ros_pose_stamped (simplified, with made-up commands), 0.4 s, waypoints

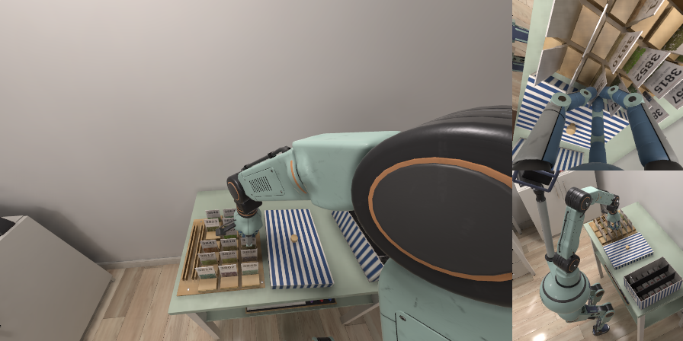R 367 204 74, 0 0 -100, 100 -1 0, 4, tips 0 -10 147, 9 5 147, -8 5 147. Base. Camera 62 203 622, 77 -6 -64, -8 -100 0
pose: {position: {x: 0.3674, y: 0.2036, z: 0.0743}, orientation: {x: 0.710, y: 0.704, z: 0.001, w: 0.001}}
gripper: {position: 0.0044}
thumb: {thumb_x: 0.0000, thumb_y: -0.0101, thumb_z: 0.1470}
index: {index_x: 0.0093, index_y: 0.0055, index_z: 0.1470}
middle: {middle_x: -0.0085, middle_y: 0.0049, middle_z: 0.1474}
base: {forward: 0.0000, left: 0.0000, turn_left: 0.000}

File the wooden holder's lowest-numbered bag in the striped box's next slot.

pose: {position: {x: 0.3674, y: 0.2036, z: 0.0847}, orientation: {x: 0.710, y: 0.704, z: 0.001, w: 0.001}}
gripper: {position: 0.0000}
thumb: {thumb_x: 0.0000, thumb_y: -0.0028, thumb_z: 0.1436}
index: {index_x: 0.0015, index_y: 0.0010, index_z: 0.1428}
middle: {middle_x: 0.0007, middle_y: -0.0002, middle_z: 0.1430}
base: {forward: -0.0001, left: -0.0001, turn_left: 0.000}
